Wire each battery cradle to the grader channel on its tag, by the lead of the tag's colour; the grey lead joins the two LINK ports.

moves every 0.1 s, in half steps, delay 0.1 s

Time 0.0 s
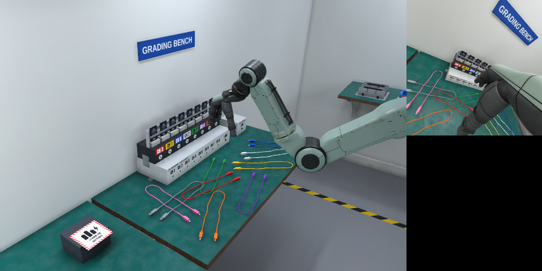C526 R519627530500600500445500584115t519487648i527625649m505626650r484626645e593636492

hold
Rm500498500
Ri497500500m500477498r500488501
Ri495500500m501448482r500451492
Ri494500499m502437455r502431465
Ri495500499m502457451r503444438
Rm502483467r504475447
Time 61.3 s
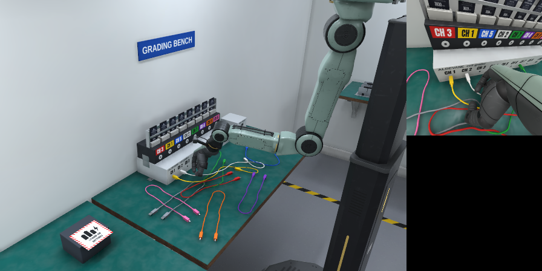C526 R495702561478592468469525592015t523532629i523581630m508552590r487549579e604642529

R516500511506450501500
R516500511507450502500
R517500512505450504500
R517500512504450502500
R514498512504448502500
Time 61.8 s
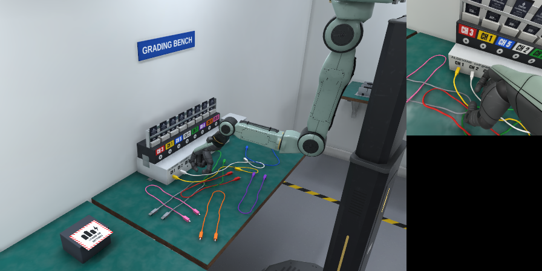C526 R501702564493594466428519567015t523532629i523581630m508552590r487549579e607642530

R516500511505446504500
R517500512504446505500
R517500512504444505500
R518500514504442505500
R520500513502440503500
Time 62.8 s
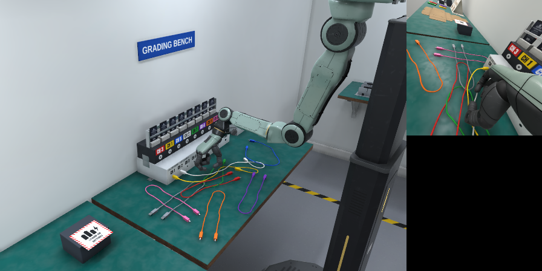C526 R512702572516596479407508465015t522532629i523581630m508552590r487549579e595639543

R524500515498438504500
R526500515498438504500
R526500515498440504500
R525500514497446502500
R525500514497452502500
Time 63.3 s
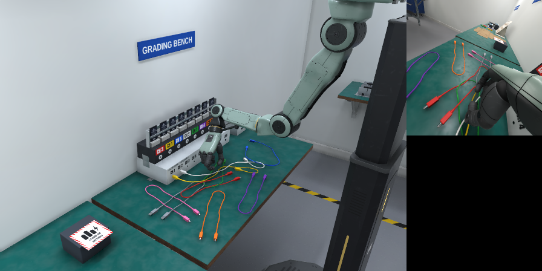C526 R519702576520597488442502419015t523532629i523581630m508552590r487549579e584634554

R522500513497460502500
R520500513497466500500
R517500510499474498500
R513500508500480500500
R510500503
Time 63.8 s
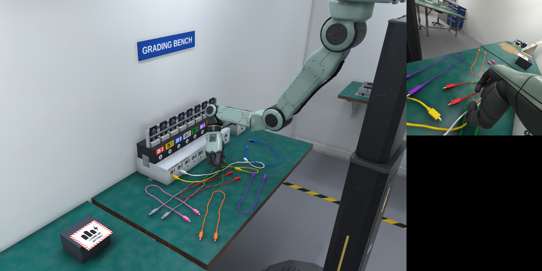C526 R525702580521597493475499403015t523532629i523581630m508552590r487549579e578630559

hold
R500500500500500500500
hold
R503502500500498500500i500499500
R513512498501494502500t500501499i500497499m500500499
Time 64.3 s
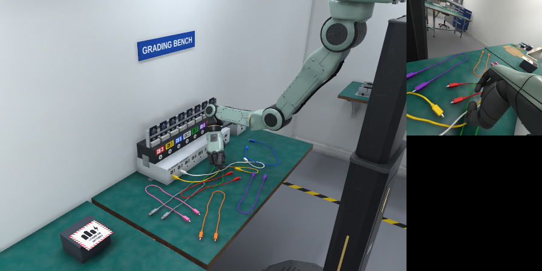C526 R526702580521598494480498402015t523532629i523581630m508552590r487549579e578630559

R525522494501490504500t499500500i500499500m499500500
R534532492500486507500
R535536494502482509500t500500501i500501501m500500501
R525538494500488507500
R513534498500494503500
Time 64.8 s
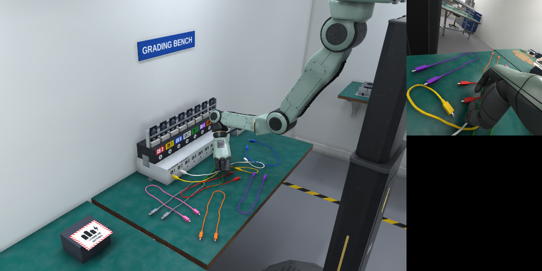C526 R533710579516599497492498400014t522533629i523580631m508552590r487549579e582633556

R506528501
R500520500t500502500i500498500
Rt500505500i500495500
hold
R500508497i501495500
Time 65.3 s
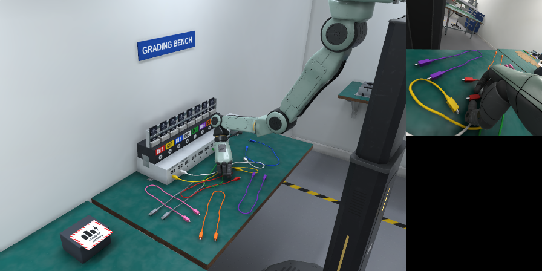C526 R534715579515599497494498400011t523534628i523577631m508552590r487549579e582632556

Ri501495500
Ri500495500
Rt499503500i500495500
Rt499504500i500495500
Ri501495500
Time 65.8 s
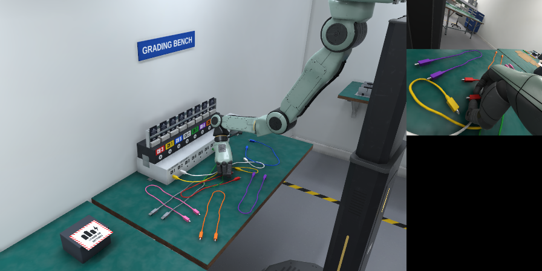C526 R534715579515599497493498400006t523537628i524571631m508552590r487549579e582632556

Rt500504501i501495500
Rt500502500i501498499m500500499
Rt500508497i501493496m500500497r500500498
Rt501513495i502488493m500499496r500500496
Rt501514495i502487493m500500496
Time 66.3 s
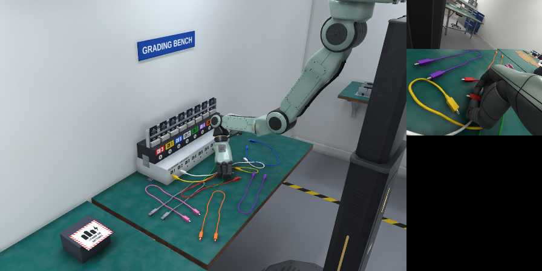C526 R534715579515599497494498400001t523539627i525567630m508552588r487549578e582632556

R500506497500504500500m500500496r500500497
R502506499500526500500m500500496r500500497
R502504499499548498500t501514494i502487493m500500496r500500497
R502504499499556498500m500500496r500501497
R501502502500554500500r500501497
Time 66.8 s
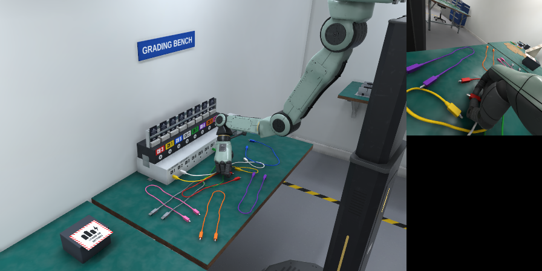C526 R534715579515599494470498405000t522540627i525567630m508552581r487549573e586634555

R501502502500536500500t501510496i502492495m500500501r500500501
Rt500502499i500502498m500500506r500499505
Rt500497501i499508500m500500508r500499507
Rt500496502i498509501m500500507r500499506
Rt499495502i498508501m500500503r500500504
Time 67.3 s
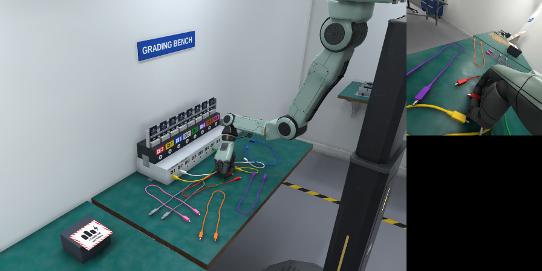C526 R534715579513599491451498413002t523541627i524572630m508552587r487548577e592637552

Rt499495502m500501502
Rt499495502i499504501
R500504500500496500500i499502501m500500501
R502504499500476500500t500501500i500498499m500500499r500500499
R500506497500454500500t500507498i501492497m500500496r500500497
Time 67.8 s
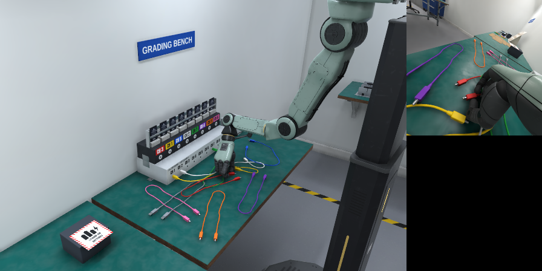C526 R534715579513599491454498411008t523538628i523578630m508553590r487549580e592637552

R499506498500442500500t501512495i502487494r500500496
R498506497497444500500t501512495i502489495m500500496r500500496
R498502497497466500500t500510497i501492497m500500496r500500497
R499502496500488500500m500500496r500500497
R500502497i502490496m500500496r500500497
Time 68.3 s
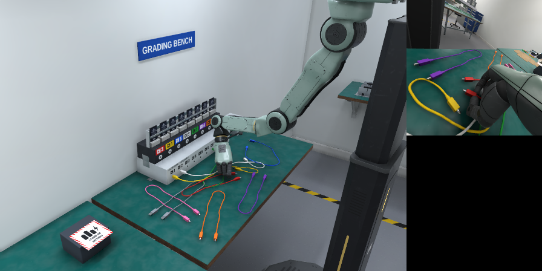C526 R534715579515599497493498400000t524544626i524571628m508553583r487549574e582632556

Rt500510496i502489495m500500496r500501497
Ri502488495m500500496r500501497
hold
Rt500511496m500501498r500501497
hold
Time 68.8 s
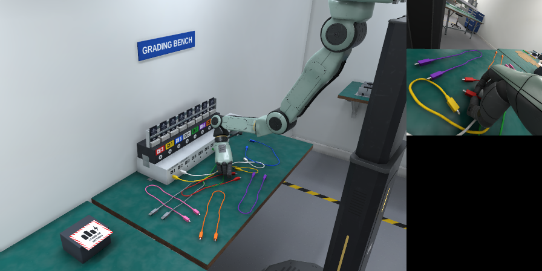C526 R534715579515599497493498400000t523544627i524570629m508553577r487550570e582632556

R499502498
R499488498m500500499r499501499
R497470500502506499500
R492464499507520500500t501507497i502492496r500501499
R489470498513536498500t500505498i501493497
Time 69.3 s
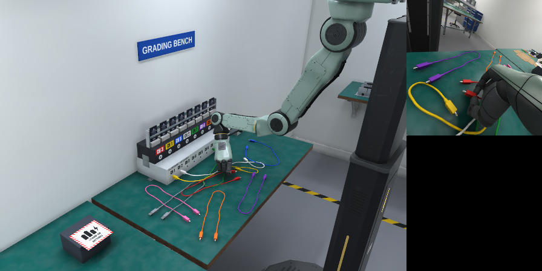C526 R534711579516599498489500401000t523545627i524571630m508554576r486551567e583633555

R484478499516550495500t501507497i502492496
R479482498518556494500t501508496i502490495
R476486498518558491500t501510495i502489494
R476488498517558490500t501511494i502488493
R477490500514558489500
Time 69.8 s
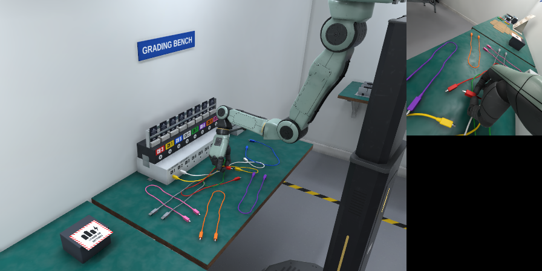C526 R529705579523597505444518419000t523545627i525570630m508554576r486552567e592638547

R480492500513558488500t501513494i502487493
R480494500510560487500
R479494498510560487500
R479494498508558487500
R482496499506560488500
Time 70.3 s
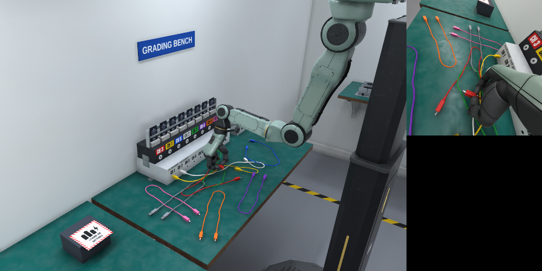C526 R523703578537593498413534464000t523545628i524571630m508554576r486552567e595639542

R482496499503560488500
R482496499502560489500
R482496499501560492500
R484496499500562493500
R484496499498562494500
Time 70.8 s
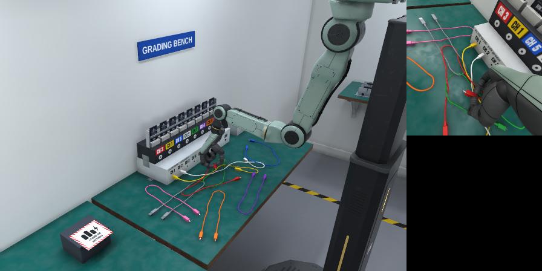C526 R518702577540589477412544518000t523545628i524571630m508554576r486552567e594639541

R483496498499560496500
R483498498500560497500
R483498498500562497500
R482498499500562500500
R480498497504562502500
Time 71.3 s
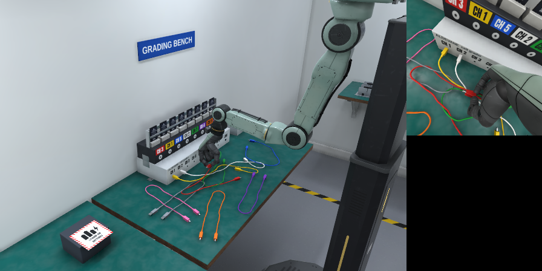C526 R513701576523587457439547563000t523545628i524571630m508554576r486552567e595640539

R482498496504562502500
R482498496504562502500
R480498497506562501500
R479500496508560501500
R478500497510560500500
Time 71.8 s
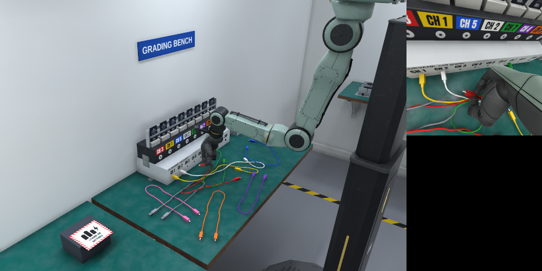C526 R506700575494590456485543589000t523545628i524571630m508554576r486552567e596640536

R478502497509560498500
R478502497509558498500
R476504498510556497500
R476504501509554496500
R478508501508548494500
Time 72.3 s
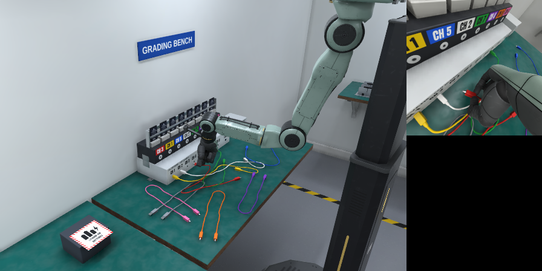C526 R499701575475593474537534587000t523545628i524571630m508554576r486552567e589639535

R481510502506540495500
R484508502505532496500
R488508504505524496500
R491508504503518498500t502511495i503488494
R496506501502510499500t501506497i501492496
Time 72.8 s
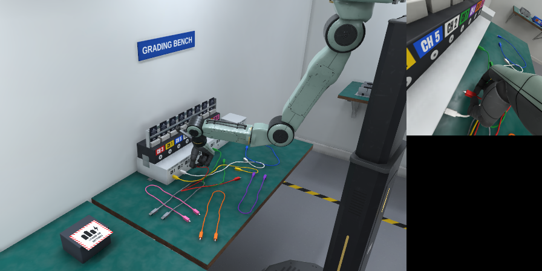C526 R495704576472595488564527572000t523545628i524571630m508554576r486552567e577635536

Rt501504498i501494497m500501500
R500500500
hold
R502500499
R516496491500498500500
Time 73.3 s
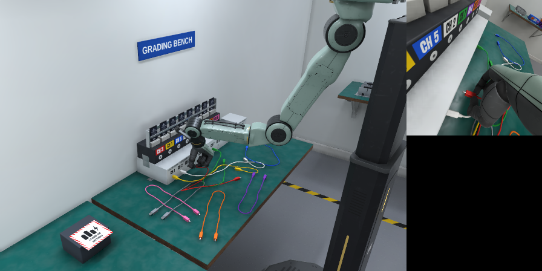C526 R494704576472596489566527570000t523544628i524570630m508555576r486552567e575634536

R527494482498492501500
R532494479495476504500t500506498i501493497
R531494482494460505500t500505498i501494497
R531496485494450505500i501493497
R531498485492444506500t501505498i501494497
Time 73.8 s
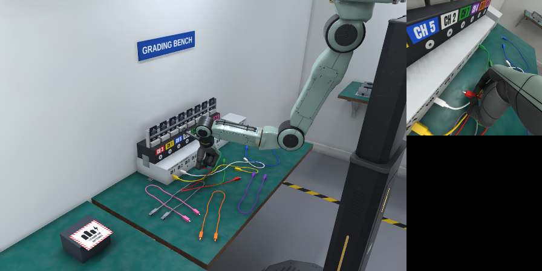C526 R502703571474594480548531582000t523544628i524570630m508555576r486552567e587638533

R529500486491440504500t501507497i501493496
R529500489491438502500t501508497i501491496
R526500488493438500500t501509496i502490495
R524500489494438502500t501511495i502489494
R523502490496438501500t502512494i503488493
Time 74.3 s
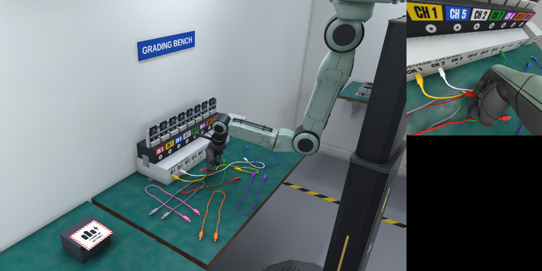C526 R510703567490592461495539592000t523544628i524570630m508555576r486552567e602642531

R523504490497440500500t502513494i503487493
R521502492498438501500
R521502492500438503500i501486492
R523504490502440503500
R523504490504438505500
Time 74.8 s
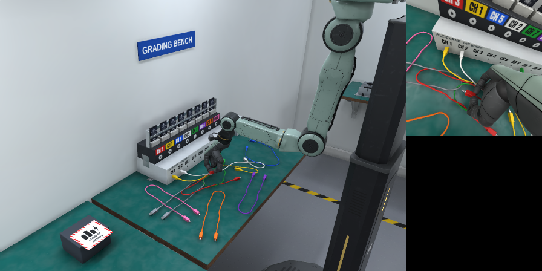C526 R517703564513591460443539572000t523545628i524570630m508555576r486552567e607642530

R523504490505438506500
R523506490504440509500
R521506492504440509500
R523506490504440512500
R523508490502440516500
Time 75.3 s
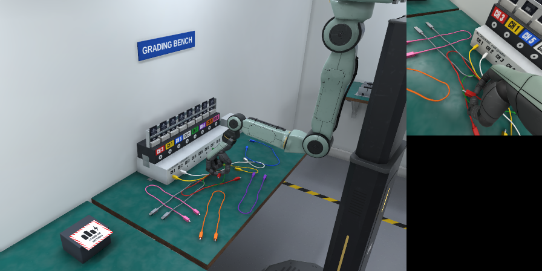C526 R524705562525594477409531529000t523545628i524570630m508555576r486552567e612643528

R523508488502442516500
R523508488499444516500
R523512488498444517500
R522514486495444516500
R524514485492448516500
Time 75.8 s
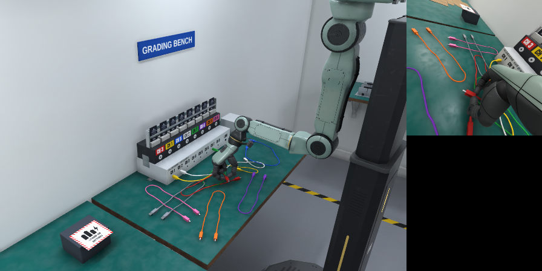C526 R530708559518598489404515476000t523545628i524570630m508555576r486552567e616643526

R522514486492454516500
R519516486492460513500
R518518487494466509500
R515518486495474506500
R515518486497486502500t501511494i502488493
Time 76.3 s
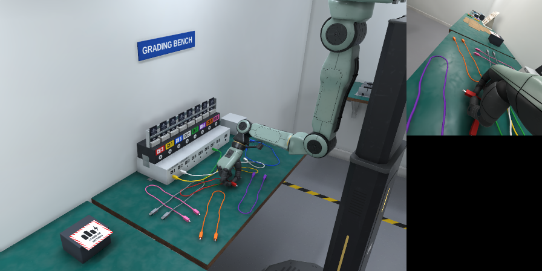C526 R535712555510599488420501440000t523545628i524570630m508555576r486552567e614643527

R513516488t501507497i502492496
R508510491t500505498i501494497
hold
hold
Rt501505498
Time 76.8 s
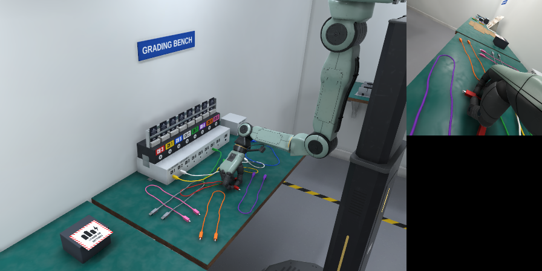C526 R537715553510599488422500437000t523544628i524570630m508555576r486552567e614643526

Rt501504499i501495498
Rt500501499i500498499
Rt500499500i500501500
hold
Rt500499500i500501500
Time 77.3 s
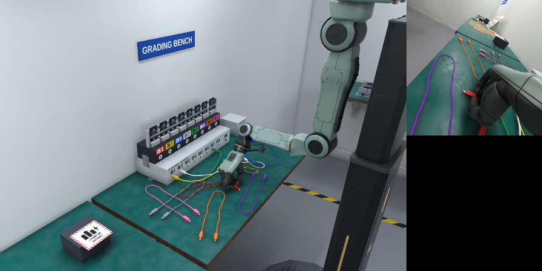C526 R537715553510599488422500437001t523543628i524571630m508555576r486552567e615643526

Rt500499500i500501500
Rt500497500i500503500
Rt500493501i499507500m500499504r500499504
Rt499491501m500498508r500497507
Rt499492501i499506501m500498509r500497509
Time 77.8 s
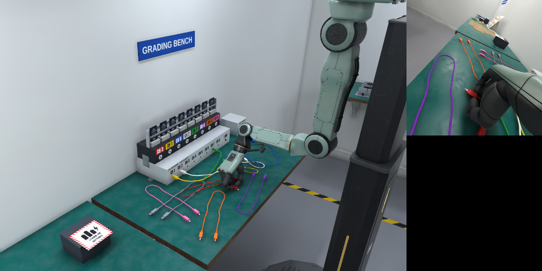C526 R537715553510599488422500437007t523539628i524576630m508554578r486551569e615643526

R500498500t499493501i499504501m500499508r500499507
R500488500t499495501m500500505r500500505
R498474501t500501499i500498499m500500504r500500503
R493458508497502500500t500509497i501492497m500500499r500500499
R488452517493504498500t500501500i500499500m500500501r500500501
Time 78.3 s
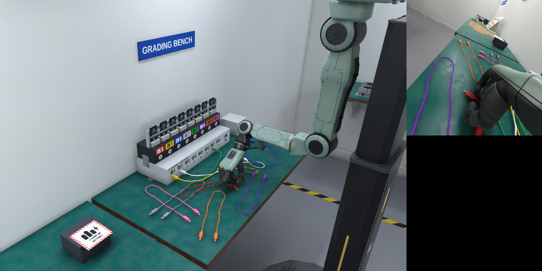C526 R537711553510599488422500437014t522533628i523579630m508552589r486549579e615643526

R480460527492506496500t500500501i500499500
R477472532492506496500t501504499i501496499m500500499r500500499
R477484530495504496500t500499500i500500501m500500501r500500501
R481492524496502498500t500498501
R490496513i499503501
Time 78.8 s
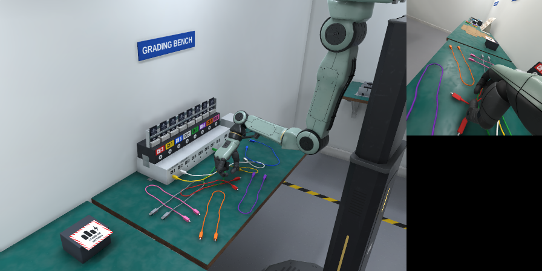C526 R532702560512598481419498441008t523536628i524576630m508552589r486549579e608642532

hold
Ri500501500
hold
R502502499t500501500
R509510486500502500500
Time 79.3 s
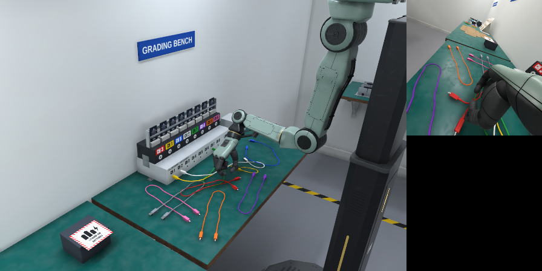C526 R531702561512597481419498441011t522534629i523578631m508552590r486549580e607642534

R519522471500504500500
R525532459500506500500
R525536456500508500500
R521538467
R513538480501502502500
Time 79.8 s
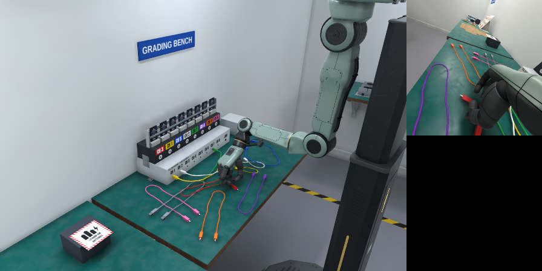C526 R536710552511597480417498445010t523535629i523578631m508552590r486549580e614643527

R506530491
R500522497t500501500i500498500
R500512500t500504500i501495500
hold
Ri500495500
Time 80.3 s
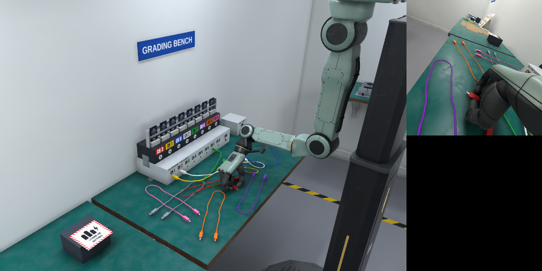C526 R538715551511598481416498445008t523536628i524575630m508552590r486549580e615642526

Ri500495500
Ri500495500
Rt499503500i501495500
Rt499504501i500500499
Rt499502500i500498499m500500499r500500499
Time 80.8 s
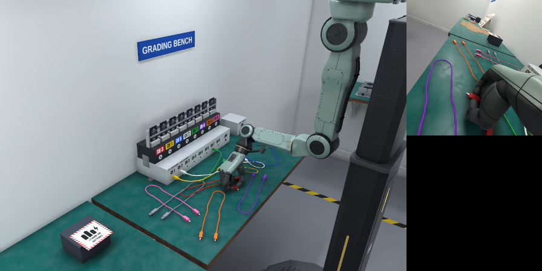C526 R538715551511598481416498445004t523537628i525569631m508552590r486549580e616643525

Rt500507497i501493496m500500497r500500497
Rt500512495i502488494m500499496r500500496
Rt501513495i503489494m500500496r500500496
Rt501513496i502489494m500500496r500500497
Rm500500496r500500497
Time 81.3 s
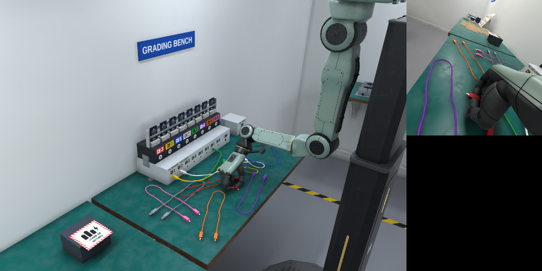C526 R538715551511598481416498445000t523541626i526566629m508552585r486549575e616643525

Ri501488494m500500496r500500497
Rm500500496r500501497
Rm500500496r500501497
R500502500
R497488500499502498500m500501498r500501497
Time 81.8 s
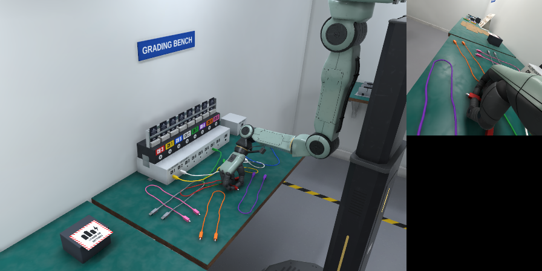C526 R538715551510598480416498445000t523541626i525566629m508552578r486550571e616643525

R496470501500506497500
R489460508505520494500t502508497i502491495m500501498r500501498
R481464514508536487500t501504499i501495497m500501498r500502498
R476472518507550482500t501505499i501493497r500501499
R470478520506556481500t501507498i501492495
